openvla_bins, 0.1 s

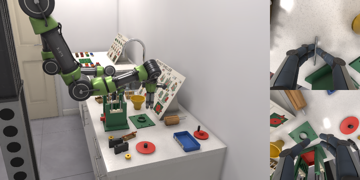R 79 80 1237, -3 92 39, -8 39 -92, 24, tips 0 -21 145, 12 20 147, -12 20 147. L -111 108 1497, -3 92 39, 82 25 -52, 2, tips 0 11 146, 12 -8 147, -12 -8 147. Base. Camera 709, 3 -92 -39

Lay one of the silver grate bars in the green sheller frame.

128 128 128 128 128 128 49 128 128 128 128 128 128 128 128 128 124 128 127 128 137 132 1 128 128 128 128 128 128 128 128 128 128 128 128
